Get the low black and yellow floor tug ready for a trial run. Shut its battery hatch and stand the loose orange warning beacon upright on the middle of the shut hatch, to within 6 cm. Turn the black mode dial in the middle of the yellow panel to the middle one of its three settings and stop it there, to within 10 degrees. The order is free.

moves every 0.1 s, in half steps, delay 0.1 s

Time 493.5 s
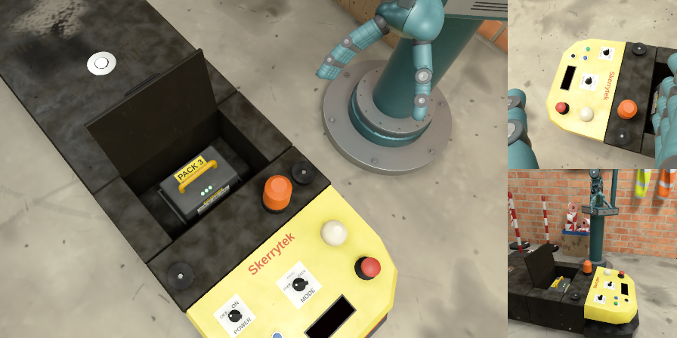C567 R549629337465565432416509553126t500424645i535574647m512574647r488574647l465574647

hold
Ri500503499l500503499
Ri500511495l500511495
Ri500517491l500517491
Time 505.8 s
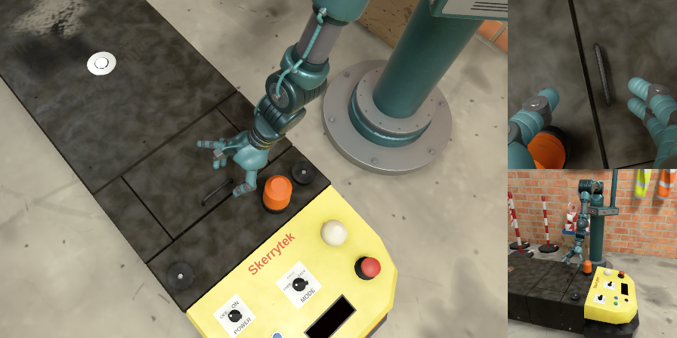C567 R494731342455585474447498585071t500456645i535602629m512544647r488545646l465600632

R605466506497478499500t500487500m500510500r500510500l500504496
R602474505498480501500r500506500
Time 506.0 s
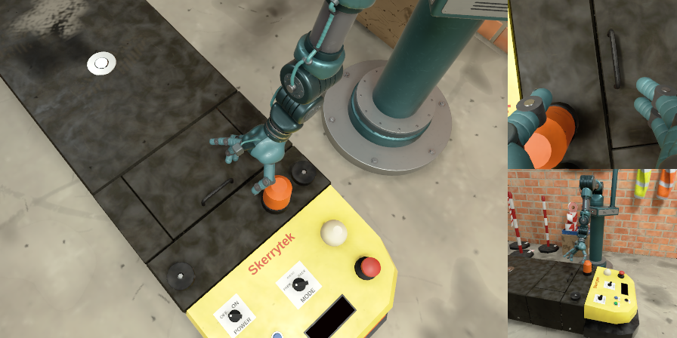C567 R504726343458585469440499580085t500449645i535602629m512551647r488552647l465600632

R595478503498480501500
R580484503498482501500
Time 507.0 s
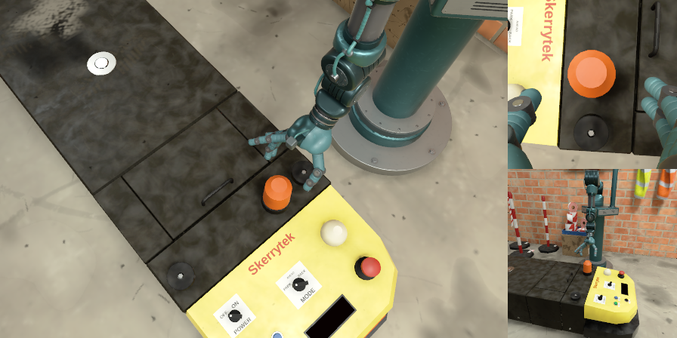C567 R527722343463584461428500569099t500440645i535602629m512557647r488558647l465600632

R485572482t500504500m500496500r500495500l500503497
R486572484m500496500
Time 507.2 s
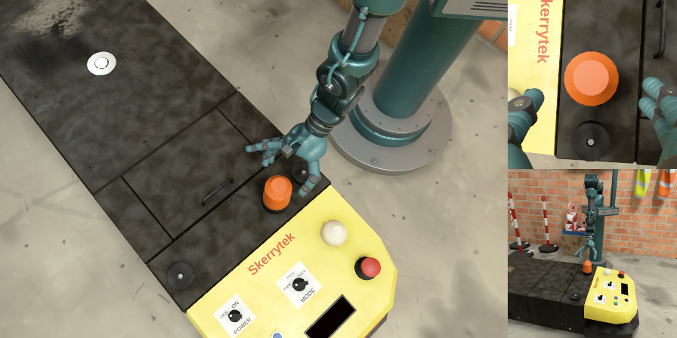C567 R526728341463584461428500569093t500444645i535602629m512555647r488554647l465599632

R486566486
R490552489t500499500m500501500
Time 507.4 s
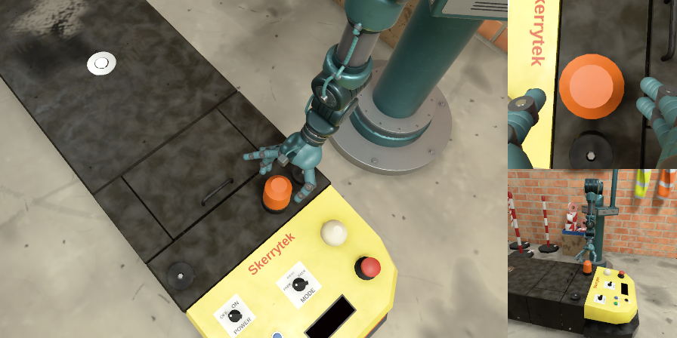C567 R524736340463584461428500569090t500445645i535602629m512553647r488552647l465599632

R493540494t500506500i500498502m500495500r500493500l500502498
R497520497t500500499i500501500m500499500r500499500l500504497
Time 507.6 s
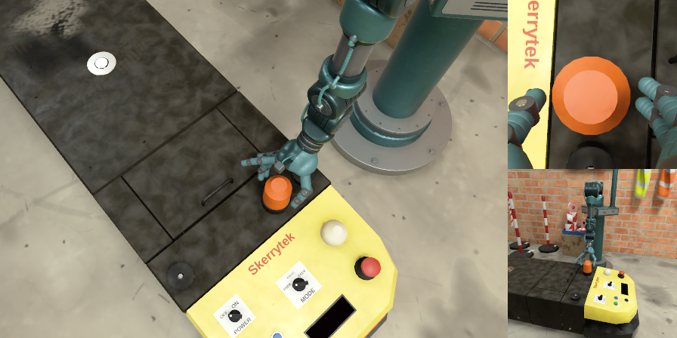C567 R523742338463585461428500569089t500445645i535602629m512552647r488552647l465599632

Rt500502500r500498500
R499500498r500503500
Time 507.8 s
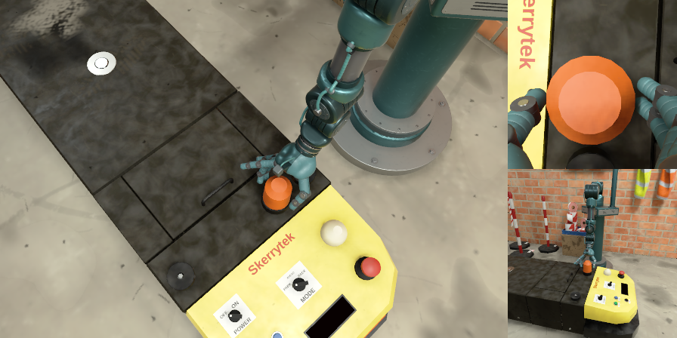C567 R523744338463584461428500569084t500447645i535602630m512550647r488548647l465599633

hold
hold
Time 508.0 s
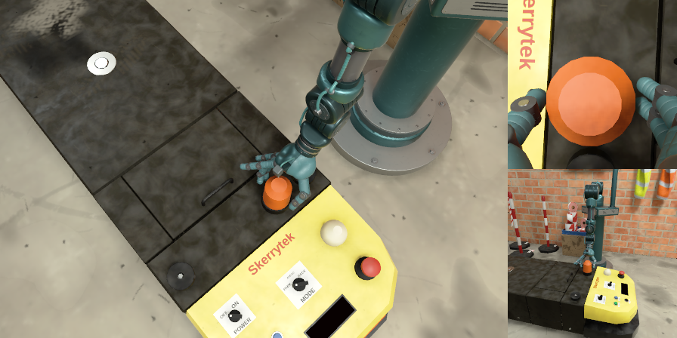C567 R523744338463584461428500569086t500446645i535602630m512550647r488550647l465602630

Rt500504500m500497500r500495500
Rt500507500m500494500r500491500
Rt500510500m500491500r500488500
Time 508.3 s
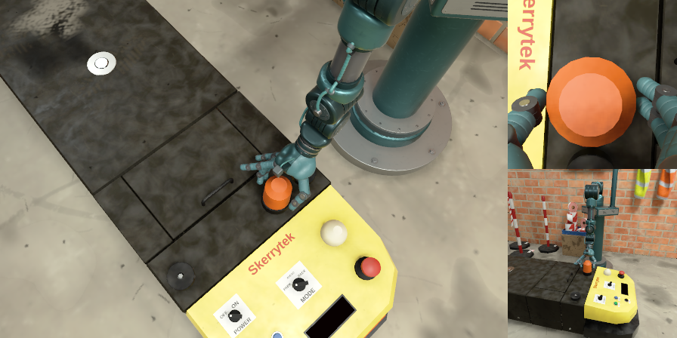C567 R523744338463584461428500569084t500447645i535601630m512549647r488549647l465603629

Rt500511500m500489500r500488500
Rm500489500r500495500
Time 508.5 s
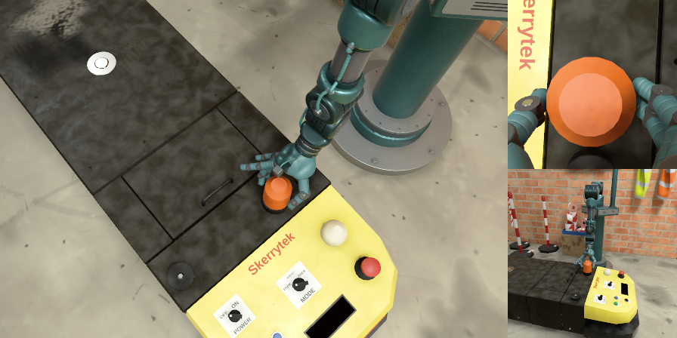C567 R523744338463584461428500569073t500452645i535601630m512544647r488542647l465603629

Rt500507500m500495500r500501500
Rt500494500m500496500r500501500
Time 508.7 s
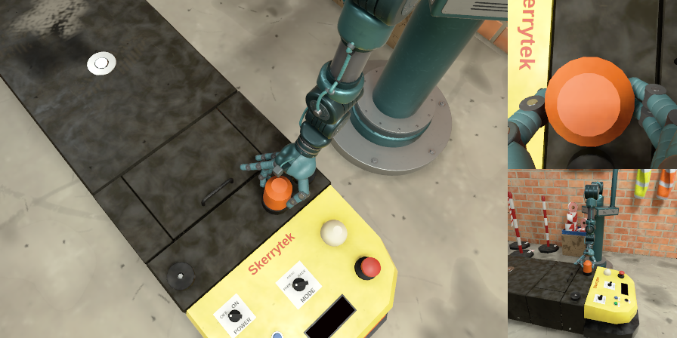C567 R523744338463584461428500569065t500455645i535601630m512538647r488539647l465603629

Rt500501499i500500499m500496499r500494499l500498501
Rt500508499i500497502m500491498r500488499l500495504
Rt500515499i500494505m500487498r500485498l500494505
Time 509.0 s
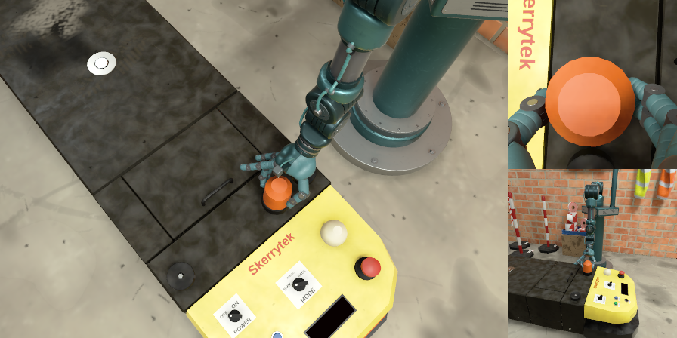C567 R523744338463584461428500569066t500454645i535601631m512537647r488539647l465602630

R500484500t500515499i500494505r500488499l500494505
R500456500t500518498i500495503m500487498r500486498l500494505
